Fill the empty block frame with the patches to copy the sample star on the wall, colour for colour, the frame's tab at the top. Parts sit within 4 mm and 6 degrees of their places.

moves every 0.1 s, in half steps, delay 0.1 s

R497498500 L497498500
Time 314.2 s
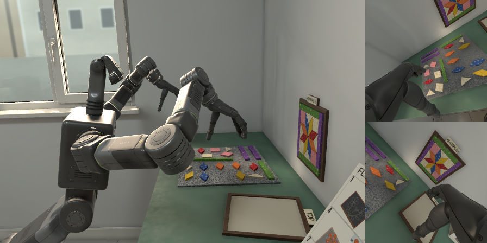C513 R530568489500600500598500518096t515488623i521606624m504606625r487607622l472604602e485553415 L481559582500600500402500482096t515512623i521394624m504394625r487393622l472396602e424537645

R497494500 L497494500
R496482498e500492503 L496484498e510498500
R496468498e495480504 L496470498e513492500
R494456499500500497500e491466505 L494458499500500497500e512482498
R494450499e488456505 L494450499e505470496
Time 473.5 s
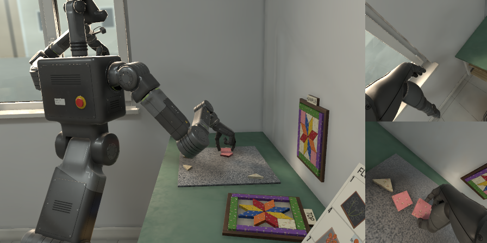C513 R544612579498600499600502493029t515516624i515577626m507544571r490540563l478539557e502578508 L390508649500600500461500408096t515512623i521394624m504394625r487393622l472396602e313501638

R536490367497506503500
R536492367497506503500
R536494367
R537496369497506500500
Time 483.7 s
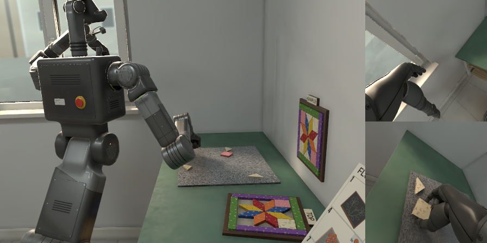C513 R500622597500600500538500592030t515515625i515576626m507544574r490540566l479539559e488584497 L390509649500600500461500408096t515512623i521394624m504394625r487393622l472396602e313501638

Rm500500498r500500498l500500498
Rt500505500r500500497
Rm500500498l500500498
R501492502t500504500i501497500
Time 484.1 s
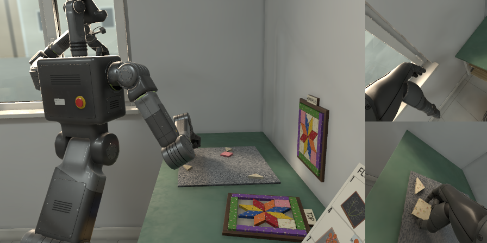C513 R500622597500600500538500592030t515515624i515576625m507544572r490540564l479539558e488584497 L390509649500600500461500408096t515512623i521394624m504394625r487393622l472396602e313501638

R502482499500502500500r500501499
R507468484500506500500m500500499
R514462460502514499500
R527464423500526497500
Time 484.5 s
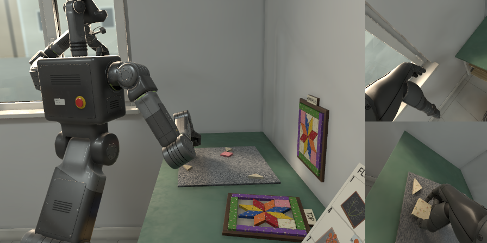C513 R501618595500600500541500591030t515516624i515576625m507544571r490541563l478539557e489584496 L390509649500600500461500408096t515512623i521394624m504394625r487393622l472396602e313501638

R538470389500536497500
R547476368500542497500
R549482364500544497500
R551486363497546497500
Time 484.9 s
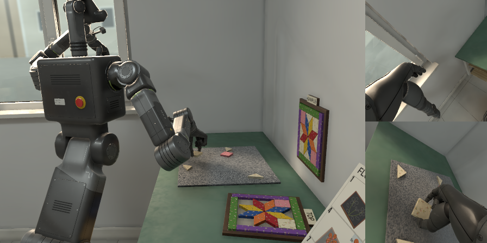C513 R508612574502600501561498579030t515516624i515576625m507544570r490541562l478539557e484579480 L390508649500600500461500408096t515512623i521394624m504394625r487393622l472396602e313501638

R549490364497546497500
R549492367497546497500
R550494366499546496500
R550496366499546496500
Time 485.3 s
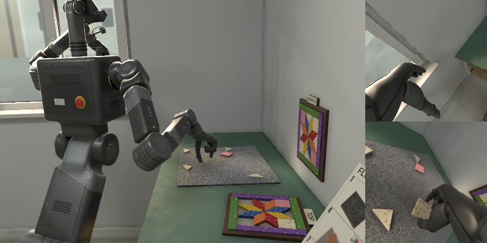C513 R518610548504600500582497557029t515516624i515576625m507544570r490541562l478539557e469571463 L390508649500600500461500408096t515512623i521394624m504394625r487393622l472396602e313501638

R550498366497546497500
R550500366497544497500e417494490
R551502367497544497500e418514508
R549506367497546497500e433514513
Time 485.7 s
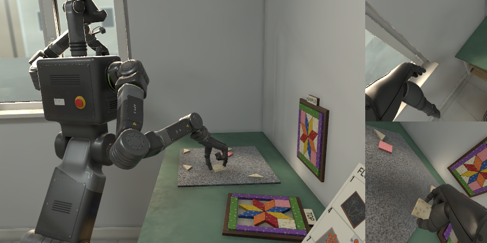C513 R528610521505600498595496530029t515516624i515576625m507544570r490541562l478539557e453565455 L390508649500600500461500408096t515512623i521394624m504394625r487393622l472396602e313501638

R548508370495546497500e456512513
R550512369495546497500e472512513
R550516371497544497500
R542518388497538497500
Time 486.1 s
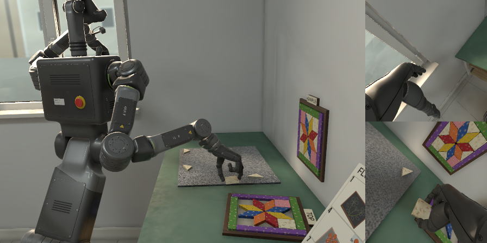C513 R539612492506600494600494496029t515516624i515576625m507544570r490541562l478539557e442568458 L390508649500600500461500408096t515512623i521394624m504394625r487393622l472396602e313501638

R536518411496530498500
R525520438497522500500
R518518459499514498500
R511516478499508498500
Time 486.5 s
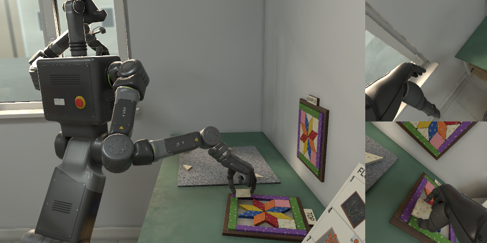C513 R544616478505600492598493480029t515516624i515576625m507544570r490541562l478539557e443570459 L390508649500600500461500408096t515512623i521394624m504394625r487393622l472396602e313501638

R505514491
Rt502503500
hold
hold
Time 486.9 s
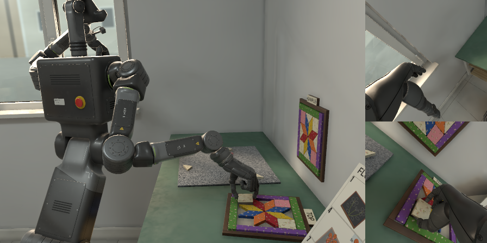C513 R545618476506599492597493479030t516515625i515576625m507544570r490541562l478539557e444571460 L390508649500600500461500408096t515512623i521394624m504394625r487393622l472396602e313501638

hold
Rt499503500i500497500
hold
R500498503
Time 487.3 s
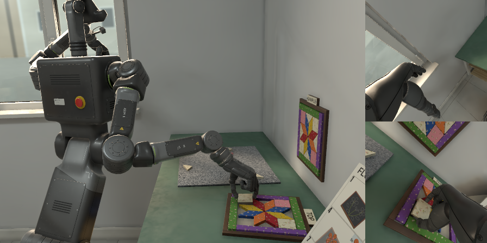C513 R545618476506599492597493479030t516515625i515576625m507544570r490541562l478539557e444571460 L390508649500600500461500408096t515512623i521394624m504394625r487393622l472396602e313501638

hold
hold
R500500503498500501500
hold
R501504504
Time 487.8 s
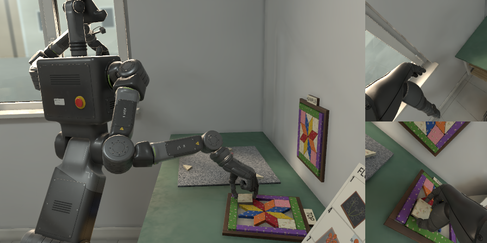C513 R545618477505599491598493479030t516515625i515576625m507544570r490541562l478539557e444571460 L390508649500600500461500408096t515512623i521394624m504394625r487393622l472396602e313501638

R500508503
R498506504
R498502504
R501500504503500503500
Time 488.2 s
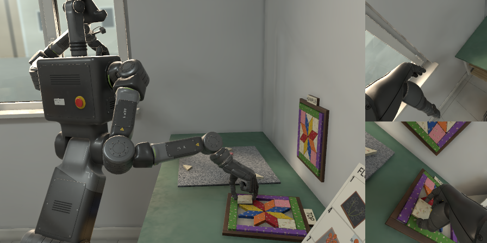C513 R544620477505599491598493479030t516515625i515576625m507544570r490541562l478539557e444571460 L390508649500600500461500408096t515512623i521394624m504394625r487393622l472396602e313501638

R501500502507500505500
R502502499512500508500
R503502497512500508500
R502500499509500505500
